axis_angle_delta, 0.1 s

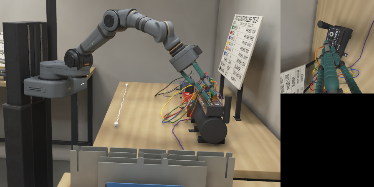R 845 -129 1041, 66 8 -75, -20 -94 -28, 28. Base. Camera 1033 -1457 1347, -33 92 -23, 94 34 3

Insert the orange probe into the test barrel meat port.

position: -0.7 -0.1 0.7; rotation: -0.61 0.71 -0.34 0.1; gripper: 2.8
base: 0.0 0.0 0.0
